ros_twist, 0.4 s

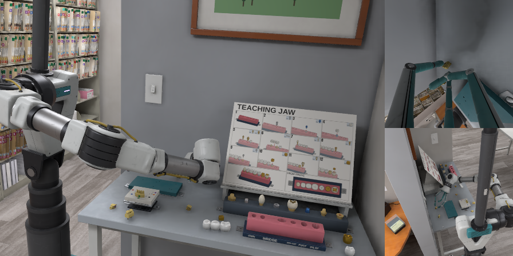R 482 192 20, -50 60 -62, -26 -79 -55, 42, tips 0 -22 199, -34 -20 146, -17 10 200. Camera 881 -980 579, -28 92 -28, 95 31 6

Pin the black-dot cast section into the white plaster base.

twist: {linear: {x: -0.014, y: 0.021, z: -0.021}, angular: {x: 0.00, y: 0.00, z: -0.03}}
gripper: {position: 0.042}
thumb: {thumb_x: 0.000, thumb_y: 0.000, thumb_z: 0.000}
index: {index_x: 0.000, index_y: 0.000, index_z: 0.000}
middle: {middle_x: 0.000, middle_y: 0.000, middle_z: 0.000}
